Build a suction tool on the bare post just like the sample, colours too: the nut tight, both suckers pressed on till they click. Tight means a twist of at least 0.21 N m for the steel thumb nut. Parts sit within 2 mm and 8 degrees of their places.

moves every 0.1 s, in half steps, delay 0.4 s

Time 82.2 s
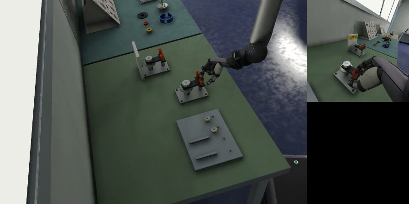C548 R523680437442576470453498588014t513520604i514558605m506536562r492534555e595607479

hold
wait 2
R496516496t500494500i496507500
R498502496t500486500i495518499
R504476500t499486500i494521498
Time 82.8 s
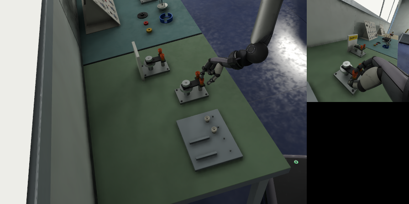C548 R523680437441575470452497588014t513520604i514558606m506536562r492534555e595607479

R510446507i495522498
R523414515t500496500i498512498
R537398518i502498500
R537410514i503493501e576478530
R529432511
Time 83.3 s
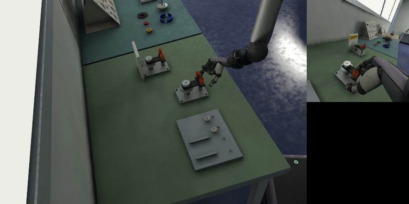C548 R523679436444577469452500588034t512508604i510574605m506536562r492534555e596606479

R516460507i501497501
R508478504
hold
hold
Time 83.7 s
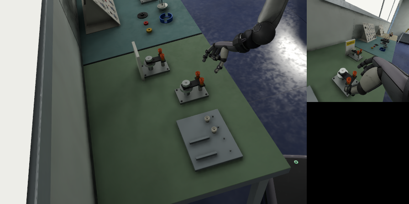C548 R528664439444577469452500588038t513506604i512575605m506536562r492534555e608601483

R500498498
hold
hold
hold
